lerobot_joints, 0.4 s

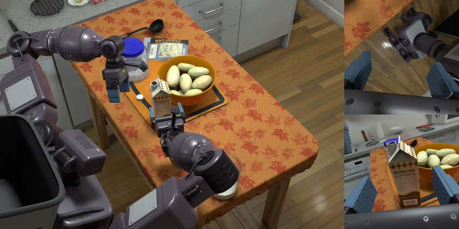R joints 137 38 -116 114 -44 -43 -22, 595 180 1107, 32 95 0, 95 -32 1, 94. L joints 138 108 -95 127 137 -85 5, 470 287 1167, -15 -40 -91, -64 -66 39, 94. Torso joints 152. Camera 82 -826 2329, 32 59 -74, 86 -50 -3
{"right_j1.pos": 137.1, "right_j2.pos": 37.6, "right_j3.pos": -115.8, "right_j4.pos": 114.0, "right_j5.pos": -43.7, "right_j6.pos": -43.3, "right_j7.pos": -22.4, "right_grip.pos": 100, "left_j1.pos": 137.9, "left_j2.pos": 107.8, "left_j3.pos": -94.6, "left_j4.pos": 126.5, "left_j5.pos": 137.2, "left_j6.pos": -84.9, "left_j7.pos": 4.6, "left_grip.pos": 100, "t1.pos": 152.3}

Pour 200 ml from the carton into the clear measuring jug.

{"done": true}
